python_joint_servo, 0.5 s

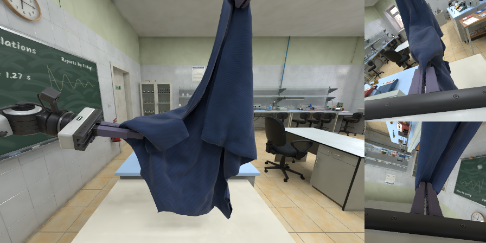R joints 155 28 -90 63 -84 73 -155, 518 -149 1649, 94 25 -23, -27 96 -7, 5. L joints 134 60 -123 95 -1 48 -93, 519 129 1304, 27 -94 -22, -92 -18 -36, 4. Torso joints 395. Base. Head 0 12. Camera 163 0 1418, 98 0 -21, 0 -100 0
right.servo_j([2.713, 0.487, -1.573, 1.101, -1.468, 1.277, -2.698])
right.gripper.move(0.005)
left.servo_j([2.340, 1.045, -2.147, 1.650, -0.024, 0.832, -1.616])
left.gripper.move(0.004)
torso.move(0.395)
base.move(0.000, 0.000, 0.000)
head.move(0.000, 0.212)

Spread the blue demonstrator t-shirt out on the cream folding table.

right.servo_j([2.700, 0.560, -1.550, 1.094, -1.391, 1.368, -2.812])
right.gripper.move(0.003)
left.servo_j([2.533, 1.063, -2.133, 1.623, -0.322, 0.908, -1.388])
left.gripper.move(0.000)
head.move(0.000, 0.215)
